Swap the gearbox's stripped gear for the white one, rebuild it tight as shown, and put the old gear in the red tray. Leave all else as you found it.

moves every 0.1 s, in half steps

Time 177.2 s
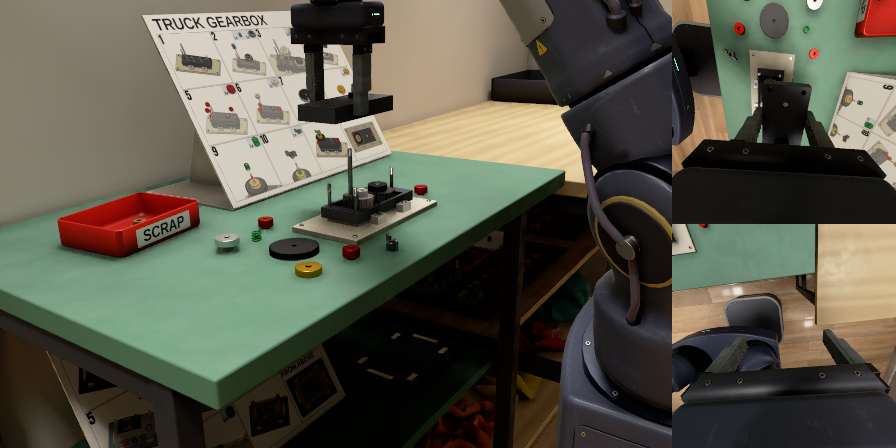C518 R596514487500600500562500578110e666461451 L502530459499600500420499560057e523463386

L545490467
L525522479
L510548490
L502558496502500499500
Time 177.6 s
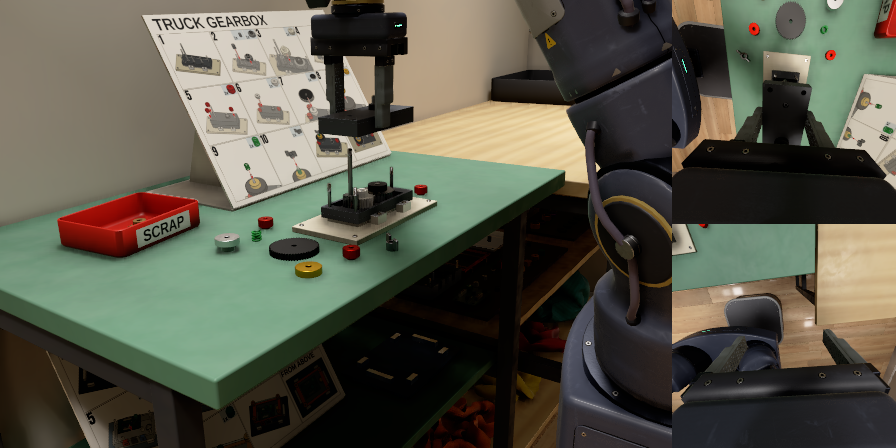C518 R596514487500600500562500578110e666461451 L507536456500600500420500560057e525461381

L500552497
L500534497
hold
hold
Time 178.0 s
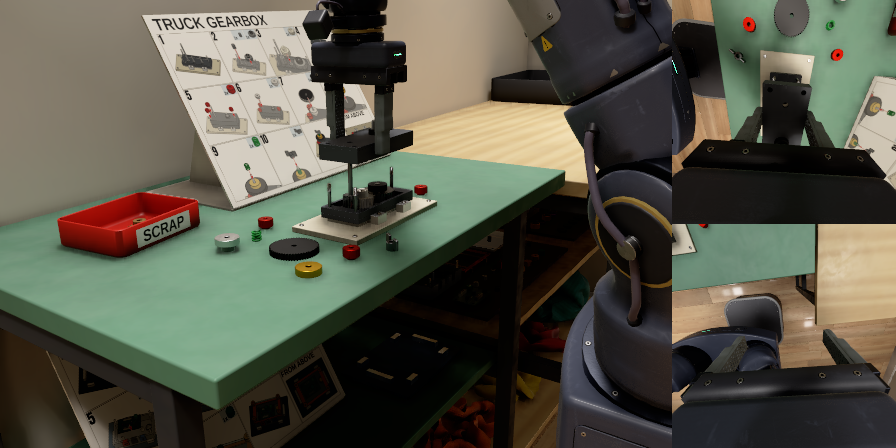C518 R596514487500600500562500578110e666461451 L507542456500600500420500560057e524462382

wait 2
L500500497
L500502497
L500506497
L502508499
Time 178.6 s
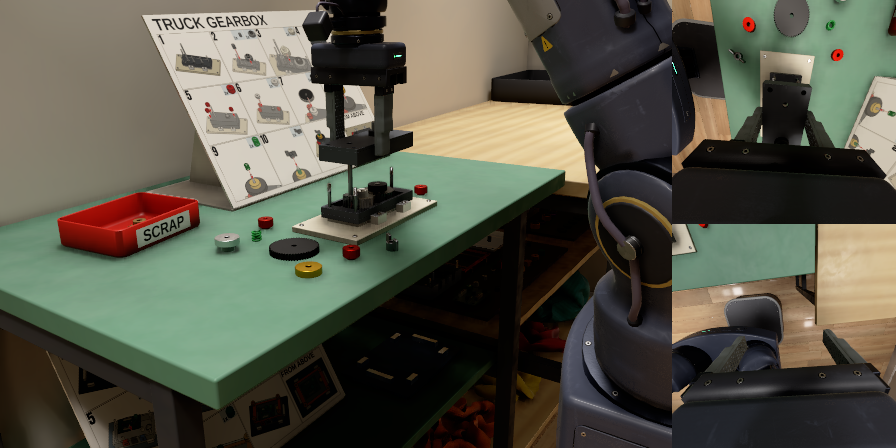C518 R596514487500600500562500578110e666461451 L507543455500600500420500560057e524462382

L502510499
L502510499
L500510497
L500508497
